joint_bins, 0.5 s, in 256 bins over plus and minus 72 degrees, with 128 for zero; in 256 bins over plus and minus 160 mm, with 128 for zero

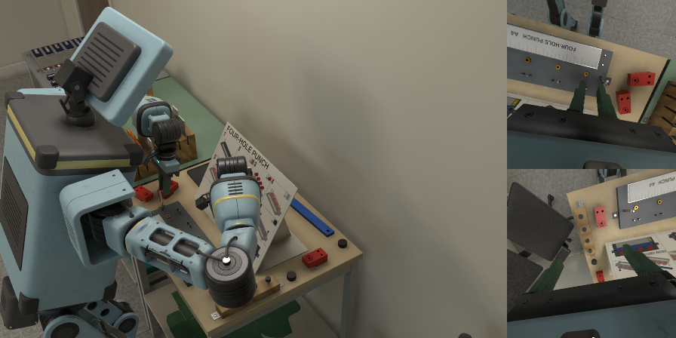R joints 108 71 -80 136 95 -96 65, 341 -295 241, 0 0 -100, 1 100 0, 110. L joints 94 39 -88 128 85 -90 89, 310 130 126, -19 -1 -98, -1 100 -1, 21. Torso joints 456. Base. Camera -168 -1279 1280, 40 69 -60, 85 -53 -4

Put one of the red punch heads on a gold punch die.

128 128 128 128 128 128 128 255 129 159 128 131 113 136 134 113 128 128 128 128
